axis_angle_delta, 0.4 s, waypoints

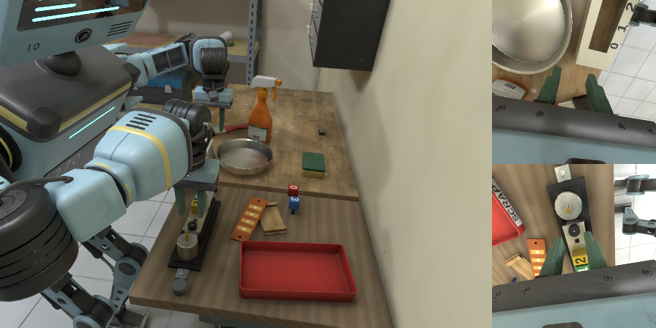R 446 -101 101, 0 -1 -100, -100 -9 0, 31. L 372 294 100, 0 -1 -100, -100 -9 0, 38. Base. Camera 655 -587 563, -16 82 -55, 97 22 4

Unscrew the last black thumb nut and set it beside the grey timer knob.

right position: 0.0 0.0 -3.3; rotation: 0.27 0.57 0.78 0.1
left position: 0.0 0.0 0.0
